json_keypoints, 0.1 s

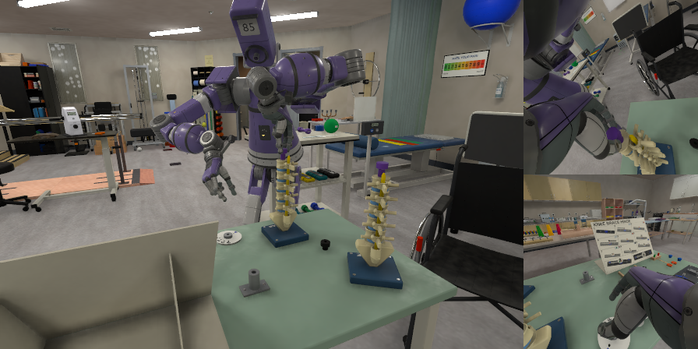R 468 18 152, 5 57 -82, 100 -9 0, 28, tips 15 17 125, 15 76 125, 6 43 74, -10 40 66. L 407 187 303, 1 -1 -100, 98 -18 1, 20, tips 17 -30 124, 24 -65 125, 6 -64 125, -10 -43 56. Base. Camera 1248 425 473, -90 -33 -28, -34 94 -2
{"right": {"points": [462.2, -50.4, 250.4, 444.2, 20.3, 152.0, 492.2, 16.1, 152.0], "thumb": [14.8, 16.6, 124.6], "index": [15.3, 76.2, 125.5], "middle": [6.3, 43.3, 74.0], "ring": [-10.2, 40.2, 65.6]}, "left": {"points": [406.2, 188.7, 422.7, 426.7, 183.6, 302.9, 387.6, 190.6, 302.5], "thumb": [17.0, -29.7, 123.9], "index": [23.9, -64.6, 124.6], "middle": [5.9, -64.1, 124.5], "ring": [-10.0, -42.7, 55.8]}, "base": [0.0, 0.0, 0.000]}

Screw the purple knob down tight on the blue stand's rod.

{"right": {"points": [461.6, -50.5, 250.2, 443.4, 20.2, 151.9, 491.8, 15.9, 151.9], "thumb": [14.9, 16.3, 124.6], "index": [15.3, 75.5, 125.4], "middle": [6.3, 43.4, 74.1], "ring": [-10.2, 40.7, 66.0]}, "left": {"points": [405.6, 187.0, 423.7, 417.5, 182.5, 303.7, 394.0, 190.9, 303.7], "thumb": [16.4, -44.6, 119.5], "index": [22.8, -58.0, 122.8], "middle": [5.8, -59.4, 122.6], "ring": [-9.9, -42.7, 55.7]}, "base": [0.0, -0.2, 0.000]}
